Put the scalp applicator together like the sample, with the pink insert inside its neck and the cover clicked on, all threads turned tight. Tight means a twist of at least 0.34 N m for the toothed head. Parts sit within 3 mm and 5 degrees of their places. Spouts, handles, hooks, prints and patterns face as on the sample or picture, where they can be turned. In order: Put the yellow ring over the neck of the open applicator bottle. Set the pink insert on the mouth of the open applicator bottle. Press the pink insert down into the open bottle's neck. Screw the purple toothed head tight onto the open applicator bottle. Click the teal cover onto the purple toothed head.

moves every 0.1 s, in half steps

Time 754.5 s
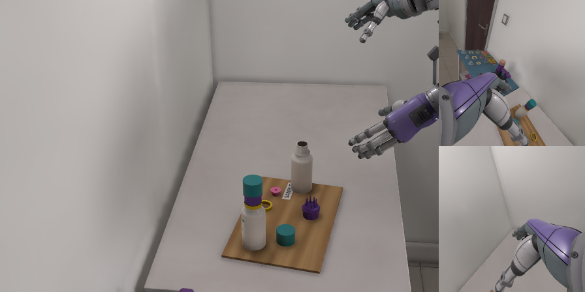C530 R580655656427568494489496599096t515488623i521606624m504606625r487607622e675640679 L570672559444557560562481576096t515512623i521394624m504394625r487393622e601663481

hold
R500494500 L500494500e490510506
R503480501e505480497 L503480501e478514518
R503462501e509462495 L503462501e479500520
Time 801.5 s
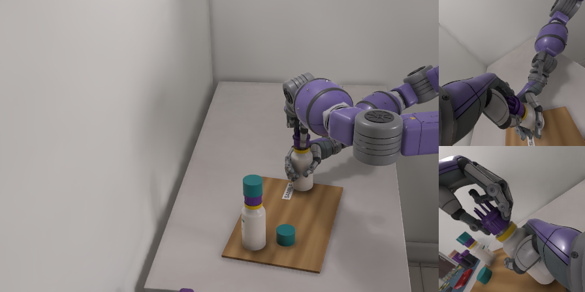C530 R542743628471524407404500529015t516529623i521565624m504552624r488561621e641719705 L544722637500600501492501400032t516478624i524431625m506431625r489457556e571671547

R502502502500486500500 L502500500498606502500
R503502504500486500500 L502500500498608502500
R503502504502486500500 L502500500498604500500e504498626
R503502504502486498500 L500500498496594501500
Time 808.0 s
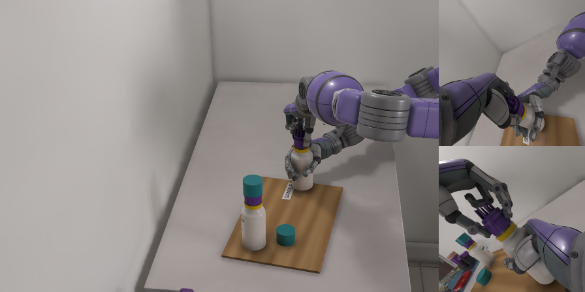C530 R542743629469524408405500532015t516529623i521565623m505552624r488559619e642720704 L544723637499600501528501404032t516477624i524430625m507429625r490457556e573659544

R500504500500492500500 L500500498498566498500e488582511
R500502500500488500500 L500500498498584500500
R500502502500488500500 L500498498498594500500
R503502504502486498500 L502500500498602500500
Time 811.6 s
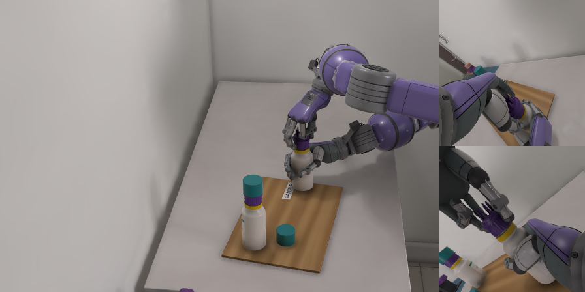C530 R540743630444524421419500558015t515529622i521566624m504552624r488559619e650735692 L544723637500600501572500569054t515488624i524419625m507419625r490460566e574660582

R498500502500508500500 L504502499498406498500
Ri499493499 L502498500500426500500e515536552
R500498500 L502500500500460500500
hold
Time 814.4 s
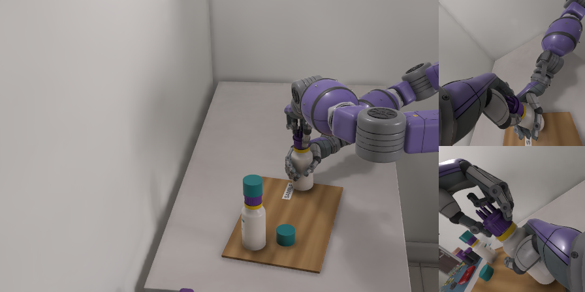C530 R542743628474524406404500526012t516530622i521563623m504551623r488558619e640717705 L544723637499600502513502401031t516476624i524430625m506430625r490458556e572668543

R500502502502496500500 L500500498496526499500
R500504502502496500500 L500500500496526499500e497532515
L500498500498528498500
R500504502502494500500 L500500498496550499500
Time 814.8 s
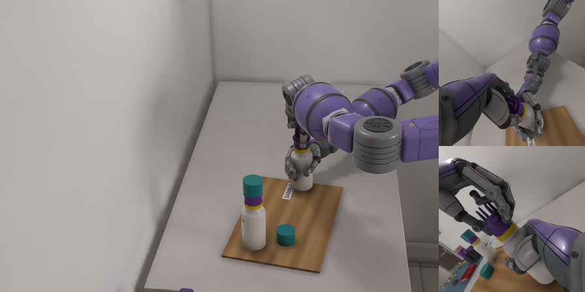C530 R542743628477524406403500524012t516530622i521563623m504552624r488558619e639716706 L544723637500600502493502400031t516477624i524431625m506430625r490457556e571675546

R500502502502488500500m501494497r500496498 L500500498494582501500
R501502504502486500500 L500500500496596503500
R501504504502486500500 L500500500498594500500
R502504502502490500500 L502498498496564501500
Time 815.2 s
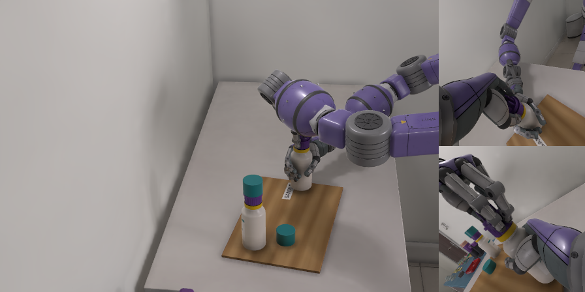C530 R543743628485524404401500515012t515530622i521563623m505551623r488559619e635712707 L544723637501600502437502423031t516477624i524431625m506430625r490457556e570679562

R502502502 L502498498496528503500
hold
hold
L500498500496496501500t501468489i497517495m500516494
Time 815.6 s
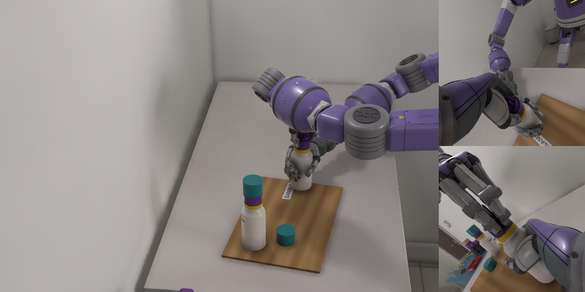C530 R543743628487524404401499514012t514530622i521563623m505551623r488559619e635711707 L545723637501600502428502431031t516477624i524431625m506430625r490457556e570679566

L500498502496492501500t500485497i499508499m500507498
L500498502496480503500t501500500i501500500m500500501
L500498500496464503500t501501500i500499500m500499500
Rm500495498 L498500498498438502500t501500500i500498500m500498500e498492431
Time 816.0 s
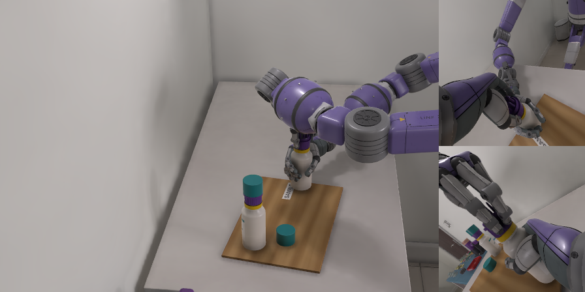C530 R543743629487524404401499514012t514530622i521563623m505551623r488558618e635711707 L545723638501600501435501424035t515480625i525430625m506429625r490457556e570679562

L498500498498416500500t501500500i499497500m500498500
L500498498500404500500t501502499i500496500m500496500
L500498500500400500500t500509499i499489500m500490500r500502504e510466429
L502498502502404500500t500510499i499490500r500503506
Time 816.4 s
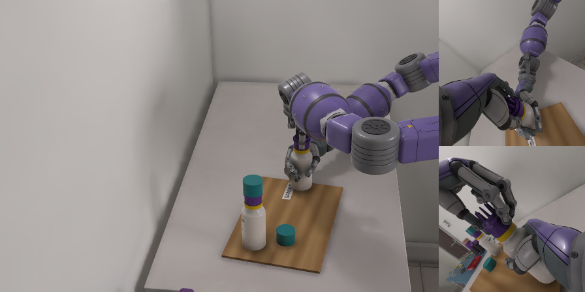C530 R543743628487525404401500513012t514530622i521563623m505551623r488558618e635710707 L544724637500600499498499400044t516483624i524424625m506424625r490458556e571675546

L502498502502410500500t499506500i500494500m500495500r500502508
L502500502502412500500t500501500i500499500e502482491
L500500500500408500500i500501500r500500504
L498500500500402500500t500498500
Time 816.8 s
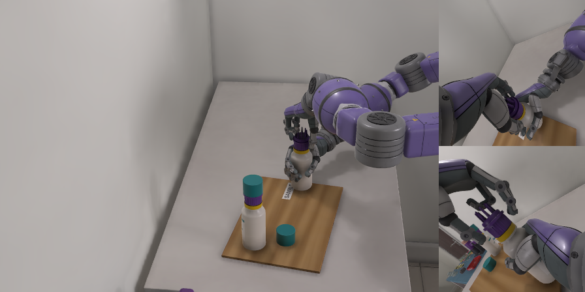C530 R543743628487525404401500513012t514530622i521563623m505551623r488558618e635710707 L545724637500600500559500420055t515489624i524418625m506419625r490460564e572669543

L496498503500404500500
L498500502500402500500r500500501
Rt503527490r501497499 L500500500500402500500
L500500500500408500500e496496580
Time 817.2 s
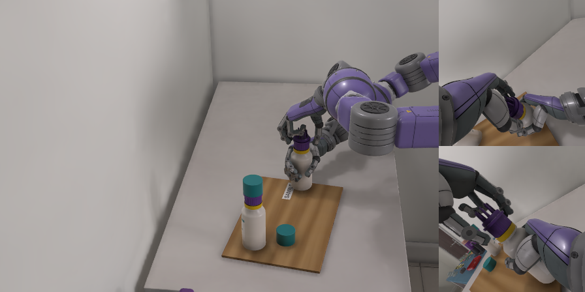C530 R543743628487524404401500513012t514530622i521563623m505551623r488558618e635710707 L545723637500600500597500476054t515488624i524419625m506419625r490460566e570669555

L500502500498416500500e501486582
L500500500498442500500
L500500500500472500500
L500500498500492500500
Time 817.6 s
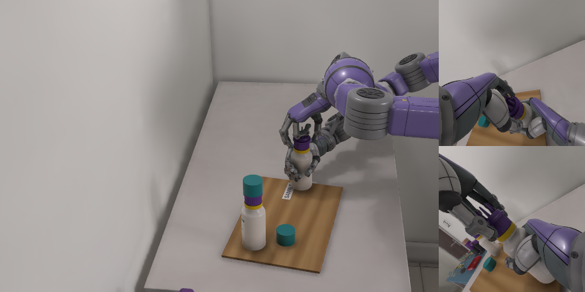C530 R543743629487524404401500513012t515530622i521563623m505551623r488558618e634710707 L544723637500600501598500519054t515488624i524419625m506419625r490460566e570667566

hold
Lt500499500
L500500500500502498500t500494500i500506500m500506500
L498500500500504498500t500488500i500512500m500511500
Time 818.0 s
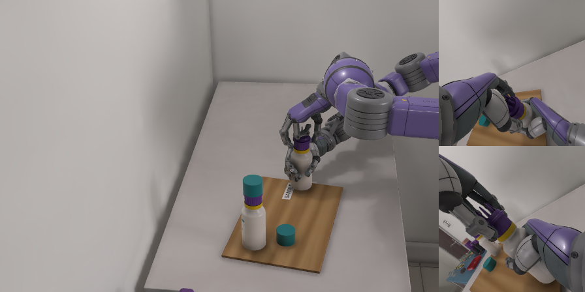C530 R543743629487524404401500513012t515530622i521563623m505551623r488558618e634710707 L545723637500600500598500519051t515486624i524420625m506420625r490460566e570668566

R500500500500498500500 L498500498500512500500t500489500i500512500m500512500
L500500500500522500500t500490500i500512500m500512500
L500500500500536500500t499501500i500502500m500499500
Rt504526491 L500500498500548500500t500486497i499507498m500505498r500500498e499496457
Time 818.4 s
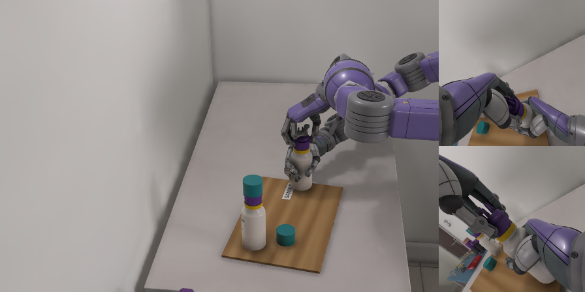C530 R543743628488524404401500513012t515530622i521563623m505551623r488558618e634710707 L544723637500600500600500508035t516480625i524430626m506429626r490460566e570668562

L502502498500556500500t502472491i498512496m500511495r500500497
L502500498500560500500t503464487i498517494m500516493
L502500500500562500500t502467488i498518495r500500497e504500450
R500500500 L502500500502562500500t501467488i498520494m499518493r500500497
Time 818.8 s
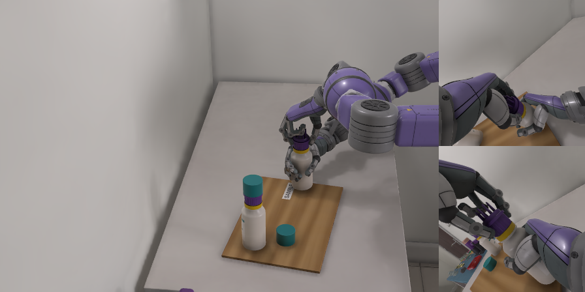C530 R543743628488524404401500513012t517530622i521563623m505551623r488557618e634710707 L544723637499600500595500468032t517476624i524430625m506429625r490460563e570667552

R500500500500498500500 L502500500502560498500m499518494
L502500500500560498500t499467488i497521494r500500497
Rt501527491m500496499 L502500500500552498500e505500474
L502500502500536498500t495467488r500499497
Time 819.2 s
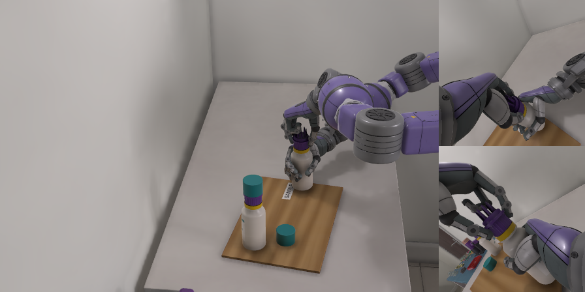C530 R543743628487524404401500513012t517530622i521563623m505551623r488558618e634710707 L544723637499600500573501431031t522476624i523429625m505431624r490460560e572668544

L502500502500526498500
R500500500500500500500 L502500500500494500500t491467487m501515494r500499498
hold
Lt489467487r500499499
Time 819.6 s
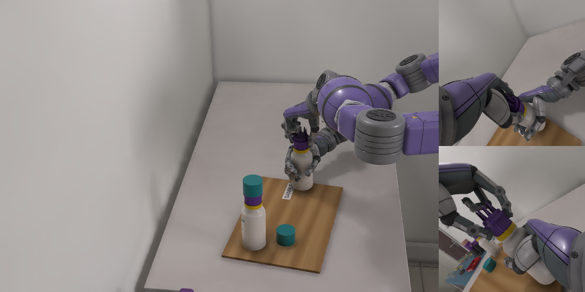C530 R543743628486524404401500515012t517530622i521563623m504551624r488557618e635711707 L544723637498600500569502428031t522476624i523429626m505431625r490459557e572668544

Rt500527490 L500500500
hold
L500500500500506498500t490467487r500499499
L500500500500516498500
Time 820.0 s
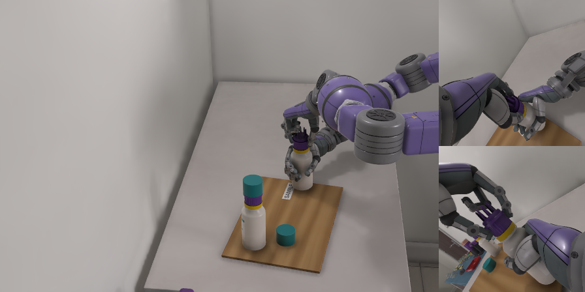C530 R543743628486524404401500515012t517530622i521563623m504551624r488557618e635711707 L544723637499600500569501427031t521476624i523429626m505431625r490458556e572668544

L500500500500522500500t489467487i499522494
Rt499526491m500495497 L502500500500518500500
L502500500t487467487i499521494
R502500500500494500500
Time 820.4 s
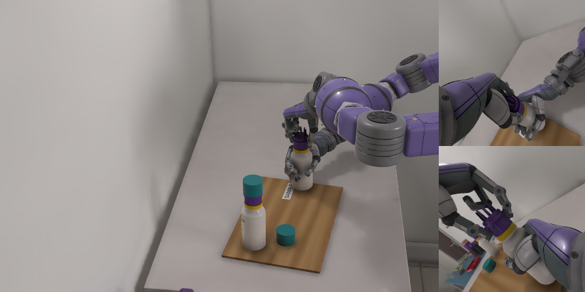C530 R543743628485524404401500515012t516530622i521563623m504550623r488557618e635711707 L544723637498600501562502421031t521476624i524429626m505431625r490457555e572669543

hold
Lt486467487
hold
hold
L502500500498504498500
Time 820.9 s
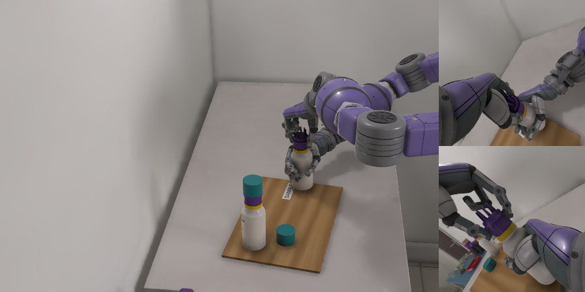C530 R543743629486524404401500514011t516530622i521563623m504550623r488557618e635711707 L544723637498600501562502422031t520476624i524429626m505431625r490457555e572669543

L504500499
hold
hold
Lt488471489i498518495m501514495
Rm501497499 Lt494488497i499508498m501506498
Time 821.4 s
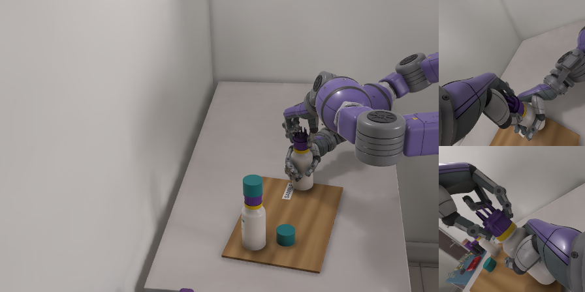C530 R543743628486524404401500514011t516530622i521563623m504550623r488557618e635711707 L544723637499600500562501422031t520476624i524429626m505431625r490457555e572669543

Lt500501500i500499500m500499500
hold
Lt498501500i500499500m500498500
Lt497502500i500499500m500498500
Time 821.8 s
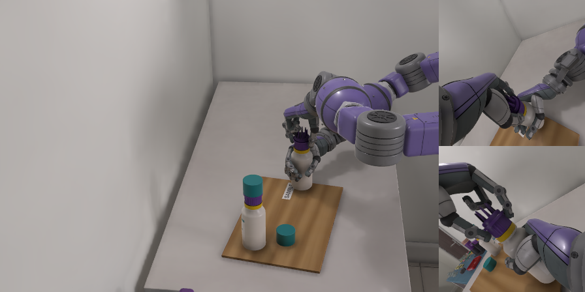C530 R543743629487524404401500513012t514530622i521563623m505551623r488558618e635711707 L544723637499600500561501421035t522478624i524427626m504429625r490457555e572669543

Lt497505500i500496500m500495500r500500501
Lt494511500i500491500m501488501r500502505
Lt495514500i500488500m501485501r500502507
Lt496509500i500492499m501490500r500503507
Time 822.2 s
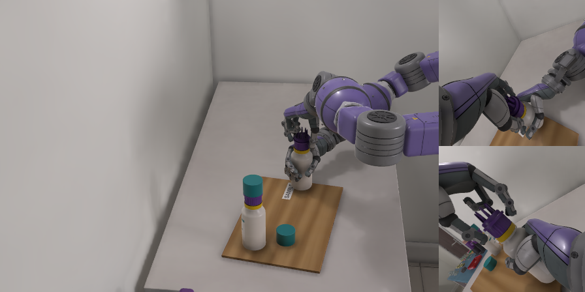C530 R544743628488524404401500513012t514530622i521563623m505551623r488558618e634710707 L544723637499600500561500421050t518486624i524420626m505421625r490458558e572669543

Lr500501505
Lm501500500r500500504
hold
R500500500500502500500 L500484500
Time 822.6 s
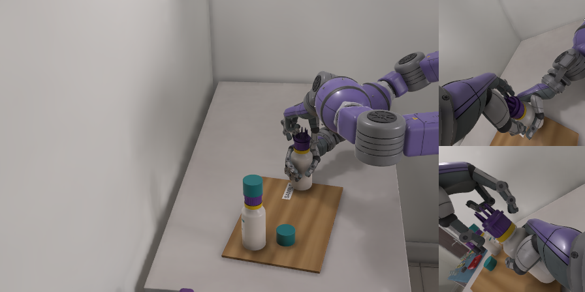C530 R544743628488524404401500512012t514530622i521563623m505551623r488558618e634710707 L544723637499600500561500421063t515492624i524415625m506414625r490460565e572669543

L500466500
L496444491498502502500
L493432477497504505500e510460478
Rt503526491 L488464451496508509500
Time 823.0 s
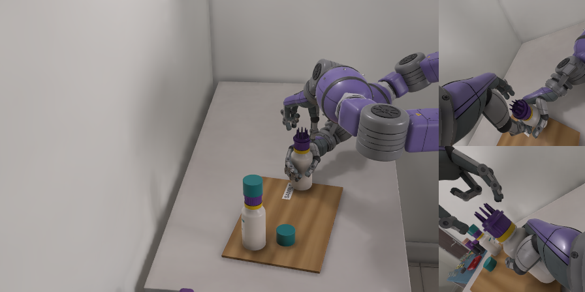C530 R543743629487524404401500513012t514530622i521563623m505551623r488558618e635710707 L544713635497600499560501420063t515492624i524415625m506414626r490460566e573664541

L483514430494512511500
L481550416492512510500
L481554416492512510500
L481554418494512511500
